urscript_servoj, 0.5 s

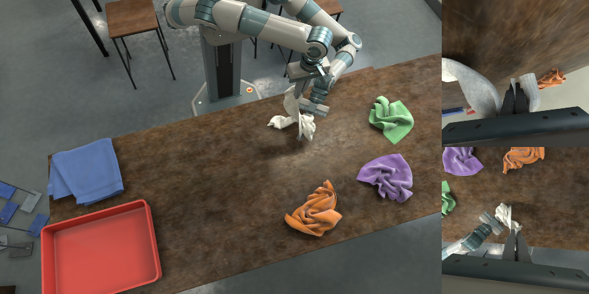R joints 131 -8 -122 56 -36 87 54, 631 104 345, 0 0 -100, -5 -100 0, 4. L joints 46 47 -49 115 -128 52 9, 691 150 71, 63 -55 -55, 70 70 11, 3. Torso joints 717. Base. Camera 1141 -300 1238, -40 7 -91, 27 96 -4
servoj([2.2861, -0.1478, -2.1336, 0.9825, -0.6288, 1.5237, 0.9430]) # right
rq_move(247) # right
servoj([0.8097, 0.8202, -0.8568, 2.0123, -2.2365, 0.9031, 0.1584]) # left
rq_move(249) # left
set_torso([0.717])
set_base([0.000, 0.000, 0.0000])

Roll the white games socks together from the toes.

servoj([2.2529, -0.1656, -2.1295, 0.9451, -0.6475, 1.5270, 0.8839]) # right
rq_move(255) # right
servoj([0.8222, 0.8367, -0.8672, 1.9359, -2.1920, 0.8580, 0.0570]) # left
rq_move(255) # left
set_base([0.000, 0.000, 0.0001])
